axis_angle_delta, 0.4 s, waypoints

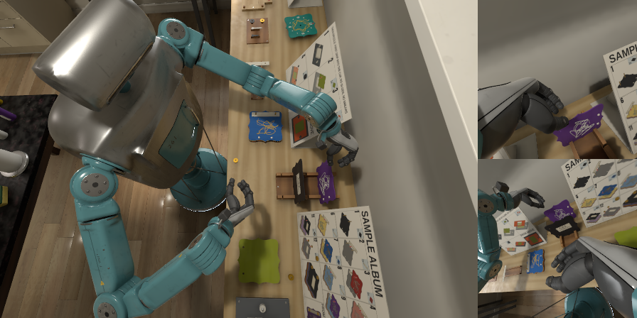R 388 -108 1099, -44 84 -32, 75 15 -64, 20, tips 15 29 124, 21 64 125, 4 64 125. L 665 71 1033, 9 -41 -91, -95 -32 5, 18, tips 15 -31 124, 21 -64 125, 4 -63 125. Base. Camera 472 -216 1718, -16 28 -95, 94 32 -6

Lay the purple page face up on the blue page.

right position: 0.0 0.0 0.0; rotation: -0.45 0.59 -0.67 0.1; gripper: 2.0; thumb: 0.0 0.0 0.0
left position: 0.0 0.0 -0.5; rotation: 0.05 -0.97 -0.25 0.2; gripper: 1.8; thumb: 0.0 0.0 0.0; index: 0.0 0.0 0.0; middle: -0.1 0.0 0.0
base: 0.0 0.0 0.0
